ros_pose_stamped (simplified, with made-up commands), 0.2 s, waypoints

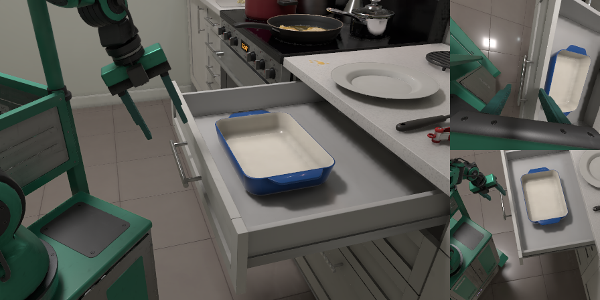R 283 353 719, 24 24 -94, 67 66 34, 75. Camera 769 -245 1108, -42 75 -51, 87 49 0
pose: {position: {x: 0.2827, y: 0.3532, z: 0.7186}, orientation: {x: 0.377, y: 0.910, z: 0.161, w: 0.065}}
gripper: {position: 0.0749}

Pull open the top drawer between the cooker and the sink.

pose: {position: {x: 0.2828, y: 0.3537, z: 0.7199}, orientation: {x: 0.378, y: 0.910, z: 0.160, w: 0.066}}
